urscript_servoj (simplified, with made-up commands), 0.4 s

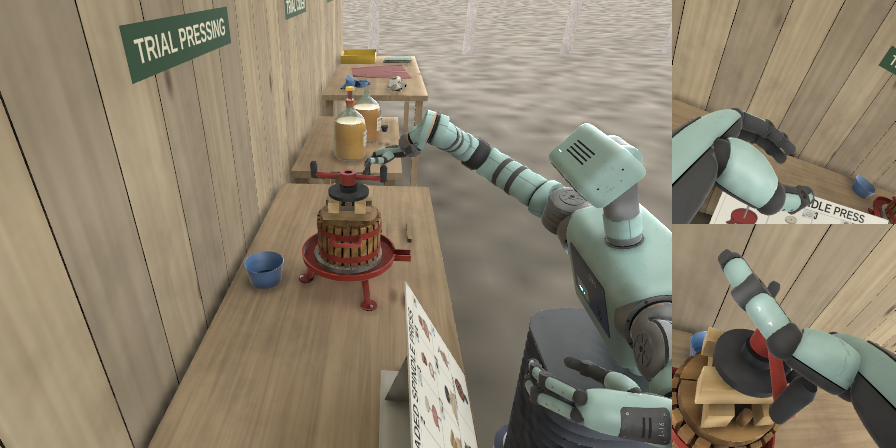R joints 106 76 -47 103 105 -124 125, 624 -271 343, 27 11 -96, 81 -57 16, 30, tips 101 29 35, 17 72 105, 3 70 105. L joints 22 75 69 100 144 -109 101, 415 452 432, 33 -89 -31, -94 -35 0, 34, tips 13 -15 105, 20 -62 105, 6 -63 105. Torso joints 97. Base. Camera 614 827 816, 10 -87 -48, -99 -10 -2
right: servoj([1.8532, 1.3186, -0.8173, 1.7965, 1.8385, -2.1672, 2.1885])
right: rq_move(162)
right: set_thumb([0.101, 0.029, 0.035])
right: set_index([0.017, 0.072, 0.105])
right: set_middle([0.003, 0.070, 0.105])
left: servoj([0.3902, 1.3099, 1.2105, 1.7373, 2.5049, -1.8961, 1.7583])
left: rq_move(146)
left: set_thumb([0.013, -0.015, 0.105])
left: set_index([0.020, -0.062, 0.105])
left: set_middle([0.006, -0.063, 0.105])
set_torso([0.097])
set_base([0.000, 0.000, 0.0000])

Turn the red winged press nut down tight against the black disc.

right: servoj([1.9458, 1.0834, -0.8999, 1.6042, 1.7560, -2.1957, 2.2232])
right: rq_move(167)
right: set_index([0.017, 0.067, 0.105])
right: set_middle([0.003, 0.071, 0.105])
left: servoj([0.3910, 1.3102, 1.2092, 1.7373, 2.5039, -1.8952, 1.7581])
left: set_index([0.020, -0.063, 0.106])
left: set_middle([0.006, -0.062, 0.105])
set_base([0.000, 0.000, -0.0005])
